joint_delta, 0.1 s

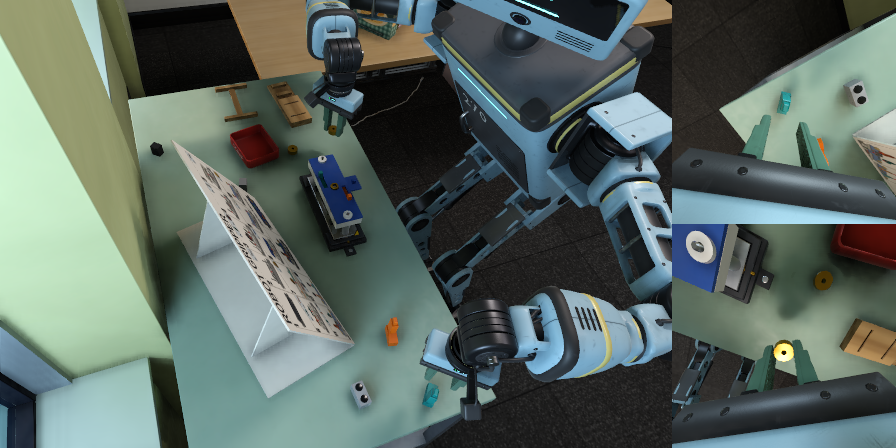R joints 115 49 -81 126 -92 96 -135, 415 -194 77, 0 0 -100, 52 -85 0, 24. L joints 122 68 -86 93 90 -93 69, 520 443 93, 0 -1 -100, 69 -73 1, 36. Torso joints 331. Base. Camera 857 549 874, -32 -49 -81, -89 44 9

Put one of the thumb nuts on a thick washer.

R505493503498506504502491 B500500500
